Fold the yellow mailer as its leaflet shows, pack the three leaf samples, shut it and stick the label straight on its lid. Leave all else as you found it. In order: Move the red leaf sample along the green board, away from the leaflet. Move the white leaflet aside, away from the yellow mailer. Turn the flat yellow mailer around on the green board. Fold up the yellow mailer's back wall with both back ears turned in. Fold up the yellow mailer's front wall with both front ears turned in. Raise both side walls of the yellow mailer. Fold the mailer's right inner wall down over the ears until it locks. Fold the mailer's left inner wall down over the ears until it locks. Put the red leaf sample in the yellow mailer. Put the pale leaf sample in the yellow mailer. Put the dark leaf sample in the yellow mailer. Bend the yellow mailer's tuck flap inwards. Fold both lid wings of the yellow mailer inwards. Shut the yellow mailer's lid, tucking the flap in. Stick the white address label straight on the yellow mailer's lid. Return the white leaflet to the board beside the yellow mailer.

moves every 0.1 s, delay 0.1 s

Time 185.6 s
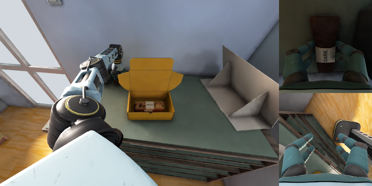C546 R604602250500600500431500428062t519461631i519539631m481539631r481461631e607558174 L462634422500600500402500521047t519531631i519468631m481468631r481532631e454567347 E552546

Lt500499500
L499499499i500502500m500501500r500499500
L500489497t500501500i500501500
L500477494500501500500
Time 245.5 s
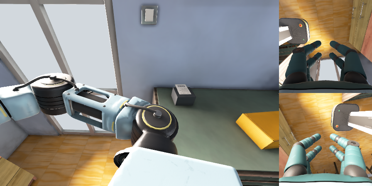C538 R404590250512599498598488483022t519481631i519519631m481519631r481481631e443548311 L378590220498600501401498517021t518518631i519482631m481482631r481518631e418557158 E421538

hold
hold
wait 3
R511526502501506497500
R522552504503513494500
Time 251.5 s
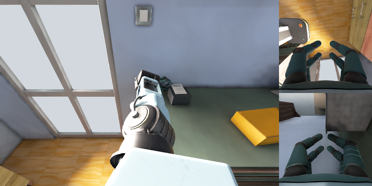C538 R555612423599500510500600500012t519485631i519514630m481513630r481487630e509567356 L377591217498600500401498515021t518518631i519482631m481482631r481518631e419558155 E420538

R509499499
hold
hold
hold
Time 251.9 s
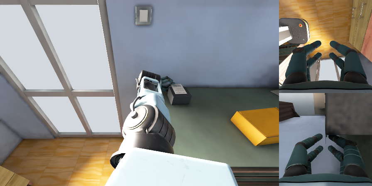C538 R558612423599500510500600500014t519485631i519515631m481515631r481486631e510567356 L377591217498600500401498515021t518518631i519482631m481482631r481518631e419558155 E420538

hold
hold
R500499498
R500499497
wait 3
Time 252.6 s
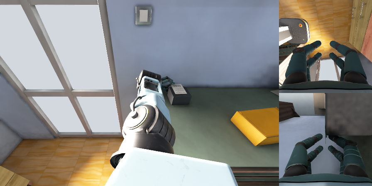C538 R558612423599500510500600500014t519485631i519515631m481515631r481486631e510566356 L377591217498600500401498515021t518518631i519482631m481482631r481518631e419558155 E420538

Rt500505500i500495500m500496500r500504500
hold
Rt500505500i500495500m500495500r500504500
Rt500505500i500495500m500495500r500504500
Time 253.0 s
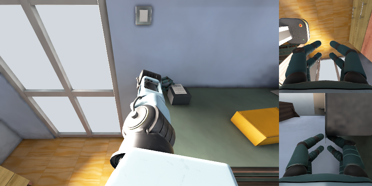C538 R558612423599500510500600500006t519490631i519511631m481512631r481488631e510566356 L377591217498600500401498515021t518518631i519482631m481482631r481518631e419558155 E420538

Rt500505500i500495500m500495500r500504500
Rt500505500i500495500m500495500r500504500
Rt500501500i500496500m500496500r500504500
Rt500503499i500496498m500498499r500502499
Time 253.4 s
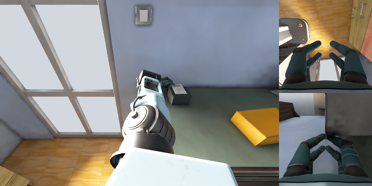C538 R558612423599500510500600500000t519494632i519508632m481507631r481492631e510566356 L377591217498600500401498515021t518518631i519482631m481482631r481518631e419558155 E420538

Rt500507497i500490495m500492496r500508496
Rt500511495i500485492m500486493r500513493
Rt500511494i500484491m500485492r500514492
Rt500512494i500483491m500485492r500515493
hold
R500496499t500511495
R500490498
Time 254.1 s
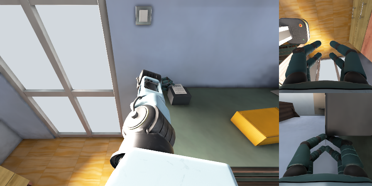C538 R558612423599500510500600500000t519495631i519506631m481505630r481494630e510566356 L377591217498600500401498515021t518518631i519482631m481482631r481518631e419558155 E420538

R498483497
R496477495
R494473494
R493471492
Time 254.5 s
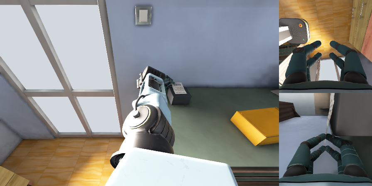C538 R558608423599500510500600500000t519495631i519506631m481505630r481494630e514562356 L377591217498600500401498515021t518518631i519482631m481482631r481518631e418558155 E420538

R495474493
R497483495
hold
hold
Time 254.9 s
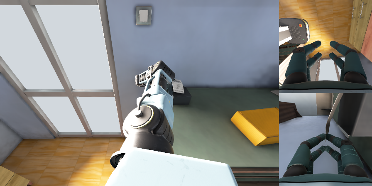C538 R555600421599501510499600500000t519495631i519506631m481505630r481494630e522557355 L377591217498600500401498515021t518518631i519482631m481482631r481518631e419558156 E420538

hold
hold
R484490496500500501500
R468483494500500502500
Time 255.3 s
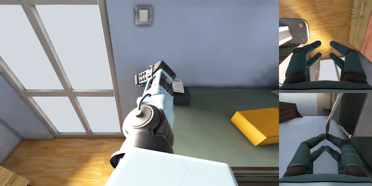C538 R555599421599500510500600500000t519495631i519506631m481505630r481494630e523557355 L377591217498600500401498515021t518518631i519482631m481482631r481518631e419558155 E420538

R462483493500500503500
R466489494500500503500
R471495495500500503500e488499503 Le499500501
R474498496
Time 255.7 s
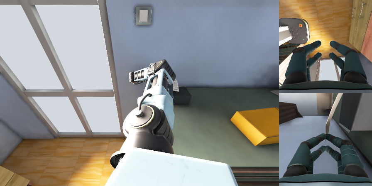C538 R544595419599503510497600500000t519495631i519506631m481505630r481494630e523556355 L377591217498600500401498515021t518518631i519482631m481482631r481518631e419558156 E420538

R475499495500500503500
R474501495499500503500
R472503496498499504500e483499504
R471507498496498505500
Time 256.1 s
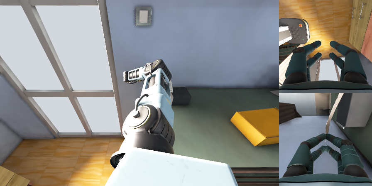C538 R535595418599507510493600499000t519495631i519506631m481505630r481494630e518555356 L377592217498600500401498515021t518518631i519482631m481482631r481518631e419559155 E420538

R470509499495497505500
R470509499495497506500
R471510500494496506500
R472512501493494506500
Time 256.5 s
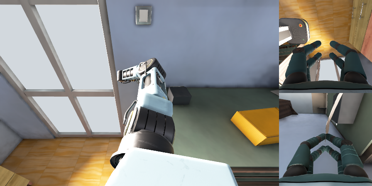C538 R525597418598513513487599494000t519495631i519506631m481505630r481494630e513555357 L377591217498600500401498515021t518518631i519482631m481482631r481518631e419558156 E420538

R472514503491492507500e481497502 Le499498500
R472514504490491507500e473486502
R470517504488490508500e465481500
R458528502482486511500e462485498
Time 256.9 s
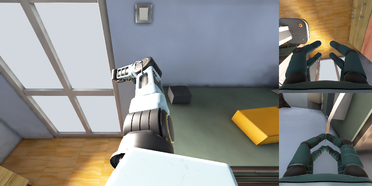C538 R516600420596521518481597484000t519495631i519506631m481505630r481494630e508553357 L377589217498600500401498515021t518518631i519482631m481482631r481518631e419557155 E420538

R447536502476480515500e468490497
R440538499470476518500
R439536494468474519500
R443532487467472519500
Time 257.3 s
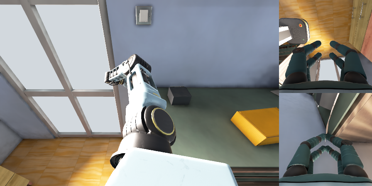C538 R499613421587541529474586456000t519495631i519506631m481505630r481494630e497551356 L378591217498600500401498515021t518518631i519482631m481482631r481518631e419557155 E420538

R447528481466471518500
R451523475466470518500
R455519470467470517500
R459515464468469516500
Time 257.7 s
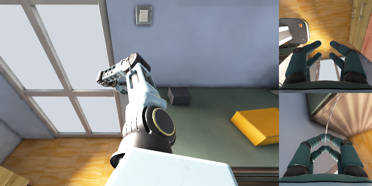C538 R480624416565569532480556420000t519495631i519506631m481505630r481494630e498550357 L378591217498600500401498515021t518518631i519482631m481482631r481518631e419557155 E420538

R463512458468469516500
R466509453469468516500
R469506449469467516500e533535499
R471502445470466516500e529538496 Le499503501
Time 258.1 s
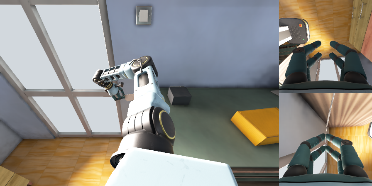C538 R466629403541589521505521402000t519495631i519506631m481505630r481494630e507554357 L378591217498600500401498515021t518518631i519482631m481482631r481518631e419557155 E420538

R474499442471466517500e524533495
R476496439472466517500e520528494
R478493436472466518500
R479490433473466519500
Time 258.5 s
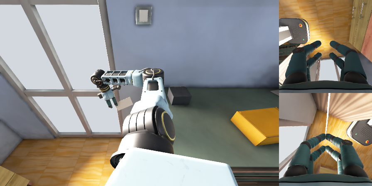C538 R455630384519598501542493410000t519495631i519506631m481505630r481494630e516565356 L378591217498600500401498515021t518518631i519482631m481482631r481518631e419558155 E420538

R480487430473465519500
R480485428474465520500
R480482426474466521500
R481480424474466523500
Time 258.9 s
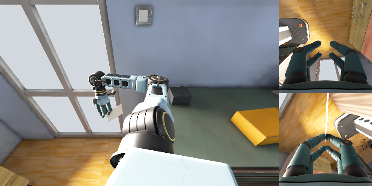C538 R447626360502597475576482438000t519495631i519506631m481505630r481494630e520573354 L377591217498600500401498515021t518518631i519482631m481482631r481518631e419558156 E420538

R481478423474467525500
R480475423475468526500i501484492
R479474423475469527500
R477471423476470529500
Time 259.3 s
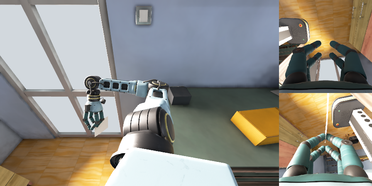C538 R440619335493585448597493476000t519495631i519506631m481505630r481494630e520578352 L378591217498600500401498515021t518518631i519482631m481482631r481518631e419558156 E420538

R476470423476472531500
R474468424476474533500
R472466425475476534500
R470464426476478535500
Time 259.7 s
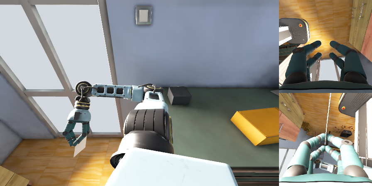C538 R432610309489564424597525506000t519495631i519506631m481505630r481494630e514584351 L378591217498600500401498515021t518518631i519482631m481482631r481518631e419558156 E420538

R467463428476480536500
R463461430476483538500i501484492
R460460432475487539500i501484492
R456459435475491540500i501484492
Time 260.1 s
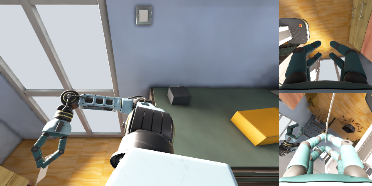C538 R421597285489536407576563515000t519495631i519506631m481505630r481494630e501597343 L378591218498600500401498515021t518518631i519482631m481482631r481518631e419558156 E420538

R453458439476494541500i501484492
R463467453481497532500i501484492
R478479470489499519500i501484492
Ri501484492
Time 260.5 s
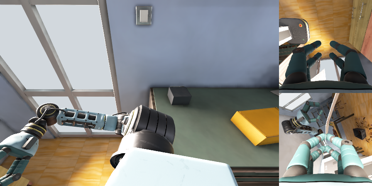C538 R406584266489504401541591499000t519495631i519506631m481505630r481494630e484608328 L378591218498600500401498515021t518518631i519482631m481482631r481518631e419558156 E420538

Ri501484492
Ri501484492
Ri501484492
Ri501484492
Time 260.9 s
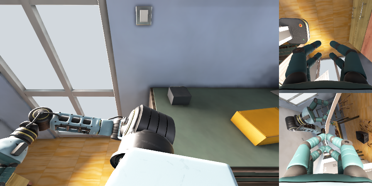C538 R404581263489499401534594495000t519495631i519506631m481505630r481494630e481609325 L378591218498600500401498515021t518518631i519482631m481482631r481518631e419558156 E420538

Ri502484492e500488516
Ri502484492e501476531
Ri502484492e502466540
Ri502484492e500461539
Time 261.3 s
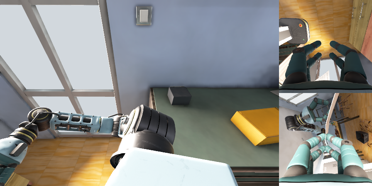C538 R404581263489499401534594495000t519495631i519506631m481505630r481494630e482606329 L378591218498600501401498515021t518518631i519482631m481482631r481518631e419558156 E420538

Ri502484492e499460535
R501500501500500500500i502484492e497459530
Ri502484492e496461524
R501500501i502484492e497471516
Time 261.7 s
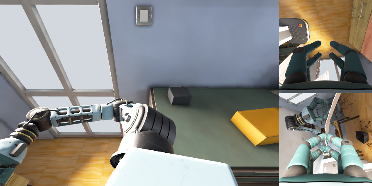C538 R404581262489499401534594495000t519495631i519506631m481505630r481494630e482593341 L378591218498600500401498515021t518518631i519482631m481482631r481518631e419558156 E420538

Ri502484492e498484508
Ri502484492
Ri502484492
Ri502484492
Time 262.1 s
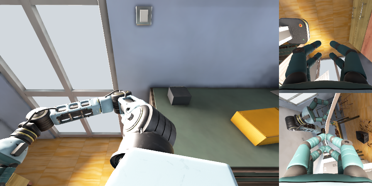C538 R404582263489499401534594495000t519495631i519506631m481505630r481494630e481586346 L378591218498600500401498515021t518518631i519482631m481482631r481518631e419558156 E420538

Ri502484492
Ri502484492
Ri502484492 B495500495
Ri502484492 B485499484
Ri502484492 B471499470
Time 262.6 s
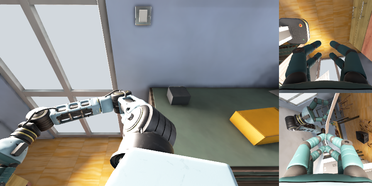C538 R404582263489499401534594495000t519495631i519506631m481505630r481494630e481586346 L378591218499600501401498515021t518518631i519482631m481482631r481518631e420558155 E420538

Ri502484492 B459499457
Ri502484492 B449499446
Ri502484492 B442499439
Ri502484492 B439499436
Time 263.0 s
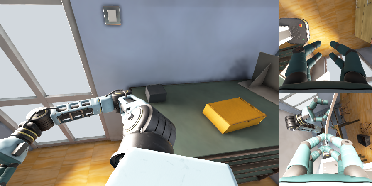C538 R405581263489499401534594495000t519495631i519506631m481505630r481494630e476585345 L378591217498600500401498515021t518518631i519482631m481482631r481518631e418558153 E420538

Ri502484492 B439499436
Ri502484492 B443499439
Ri502484492 B449499446
Ri502484492 B458499456
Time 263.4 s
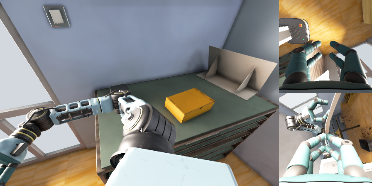C538 R404581263489499401534594495000t519495631i519506631m481505630r481494630e475586345 L377591217498600500401498515021t518518631i519482631m481482631r481518631e417558154 E420538

Ri502484492 B470499468
Ri502484492 B484500482
Ri502484492 B493498491
Ri502484492 B492492487
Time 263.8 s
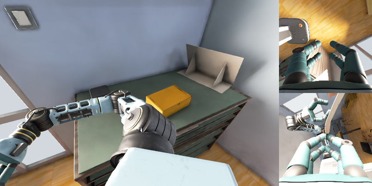C538 R403581263489499401534594495000t519495631i519506631m481505630r481494630e479586345 L377591217498600500401498515021t518518631i519482631m481482631r481518631e417558156 E420538

Ri502484492 B483483472
Ri502484492 B472474456
Ri502484492 B463467444
Ri502484492 B457463436
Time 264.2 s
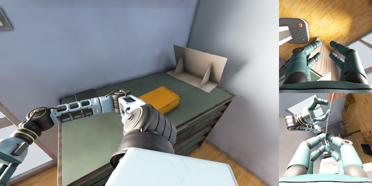C538 R405582263489499401534594496000t519495631i519506631m481505630r481494630e479586345 L379591218498600501401498515021t518518631i519482631m481482631r481518631e420558153 E420538

Ri502484492 B454462432
Ri502484492 B454462432
Ri502484492 B457464436
Ri502484492 B463468443
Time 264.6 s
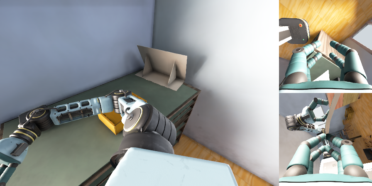C538 R404582263489499401534594495000t519495631i519506631m481505630r481494630e476586343 L378591217498600500401498515021t518518631i519482631m481482631r481518631e418558151 E420538

Ri502484492 B471474454
Ri502484492 B480482469
Ri502484492 B490491485
Ri502484492 B498494492
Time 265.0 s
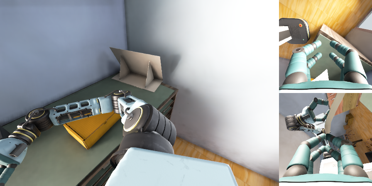C538 R403581262489499401534594495000t519495631i519506631m481505630r481494630e478586344 L377591217498600500401498515021t518518631i519482631m481482631r481518631e418558153 E420538

Ri502484492 B500487484
Ri502484492 B497473469
Ri502484492 B495460455
Ri502484492 B493451445
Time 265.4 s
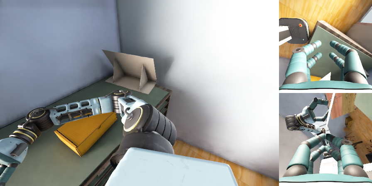C537 R404582264489500401534594496000t519495631i519506631m481505630r481494630e480586346 L378592219499600501401499514021t518518631i519482631m481482631r481518631e421558155 E420538

Ri502484492 B492445438
Ri503484492 B491442435
Ri503484492 B491443435
Ri503484492 B491446438
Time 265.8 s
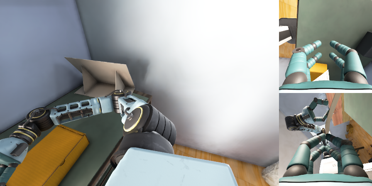C538 R404582263489499401534594495000t519495631i519506631m481505630r481494630e478586342 L378591217498600500401498515021t518518631i519482631m481482631r481518631e421558150 E420538

Ri503484492 B493452445
Ri503484492 B495461455
Ri503484492 B496473468
Ri503484492 B498486483
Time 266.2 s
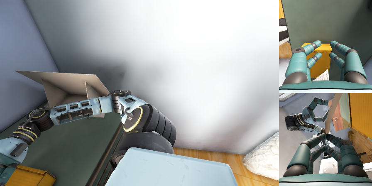C538 R404582262489499401534594495000t519495631i519506631m481505630r481494630e479585342 L378591217498600500401498515021t518518631i519482631m481482631r481518631e419558151 E420538

Ri503484492
Ri503484492
Ri503484492
R501500502i503484492
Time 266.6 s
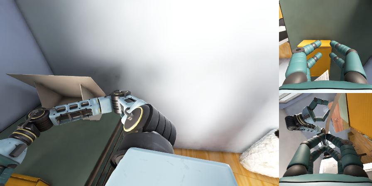C538 R404582263489499401534594496000t519495631i519506631m481505630r481494630e481586346 L378591217498600501401498515021t518518631i519482631m481482631r481518631e419558156 E420538

Ri503484492
Ri503484492
Ri503484492
Ri503484492
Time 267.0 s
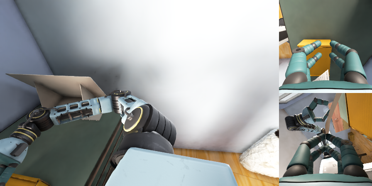C538 R404582263489499401534594495000t519495631i519506631m481505630r481494630e481586345 L378591217498600500401498515021t518518631i519482631m481482631r481518631e419558156 E420538

Ri503484492
Rt499511495i503484492
Ri503484492
Ri503484492
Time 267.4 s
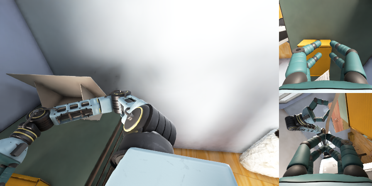C538 R404582263489499401534594495000t519495631i519506631m481505630r481494630e481586346 L378591218498600500401498515021t518518631i519482631m481482631r481518631e419558156 E420538

Ri503484492
Ri503484492 E506501
Ri503484492 E526502
Ri503484492 E554505
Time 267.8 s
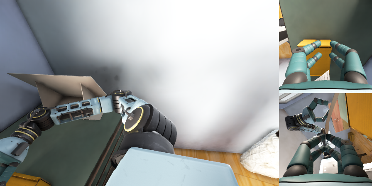C538 R404582264488499401534594495000t518495631i519506631m481505630r481494630e483586346 L378591219498600500401498516021t518518631i519482631m481482631r481518631e418558157 E421538

Ri503484492 E587507
Ri503484492 E615510
Ri503484492 E638512
Rm500486493r500513493 E651513
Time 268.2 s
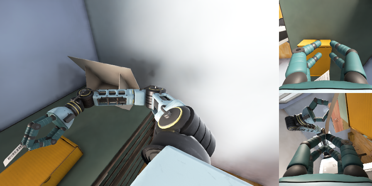C540 R424581298452499413529594483000t518495631i519506631m481505630r481494630e527585344 L382590266498600501414498552021t518518631i519482631m481482631r481518631e397557193 E443540

Rt500510495i500485492 E655514
Rm500487493 E648513
Rt500509495i500486492r500512493 E632512
Rm500488493 E608509
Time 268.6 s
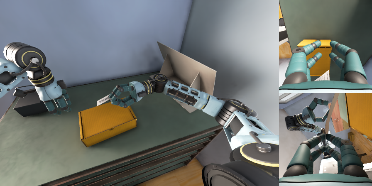C543 R481580331408499461513594468000t519495631i519506631m481505630r481494630e591584304 L429589331499600502464498593021t518518631i519482631m481482631r481518631e395556265 E481543

Rt499508495r500511493 E576507
Ri500487492m500489493 E543504
hold
Rt500507495i500488493m500490493r500510494
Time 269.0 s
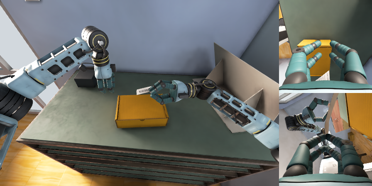C545 R514579332400499492502594466000t518495630i519506630m481505630r481494629e610583271 L465589349500600502496498600021t518518631i519482631m481482631r481518631e412555297 E499545

hold
Ri500489494m500491494r500509494
Rt500507496i500490494
Rt500506497
R500502498t500507497m500490495 L502500499
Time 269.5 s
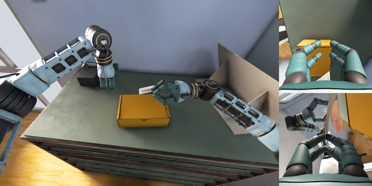C545 R515579332400499493501594466000t518494629i519506629m481505628r481494628e610583270 L466589349500600502497498600021t518518631i519482631m481482631r481518631e412555298 E500545

R500512497t500508497i500488495m500489495r500510496 L509503500501500500500e506496503
R500522496r500511496 L516506502502500500500e508493504
R500528495t500509497i500487495m500488495r500512496 L521508503503500500500
R500528495499501500500i500486494r500512495 L524508503503500500500
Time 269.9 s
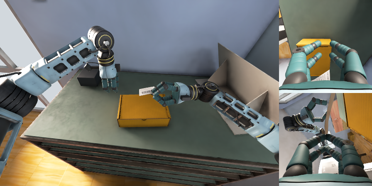C545 R515582331400499493501594466000t518495629i519506629m481505628r481494628e610584269 L469589350500600503497497600021t518518631i519482631m481482631r481518631e414554299 E500545

R500523495496501500500t500510496m500487494r500513494 L524508503503500500500
R501518494493500500500i500485493r500513494 L524508503503500500500
R501514494490500500500m500486494 L523508502503500500500
R502510495488500499500 L523508502504500500500
